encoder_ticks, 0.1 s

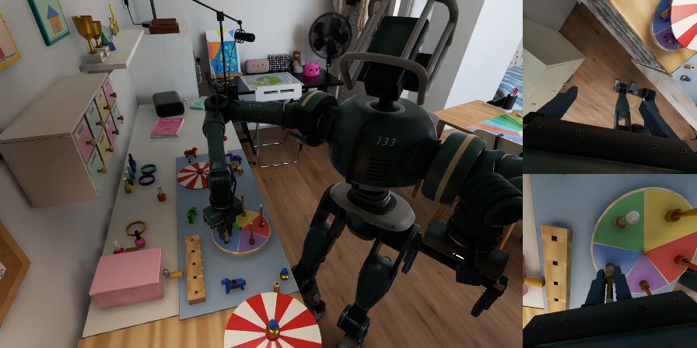R joints 98 52 -112 108 -91 73 -28, 435 -235 67, 0 0 -100, -99 10 0, 16. L joints -16 120 31 122 -59 85 -138, 344 303 268, 0 0 -100, 0 -100 0, 110. Torso joints 416. Base. Camera 795 296 744, -57 -58 -58, -71 70 -1
3159,2637,774,3280,1017,2881,1725,16,1867,3412,2396,3433,1372,3012,483,110,416,0,0,2048

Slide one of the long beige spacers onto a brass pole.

3158,2637,774,3280,1015,2880,1725,28,1868,3412,2396,3433,1372,3012,483,110,416,0,0,2048
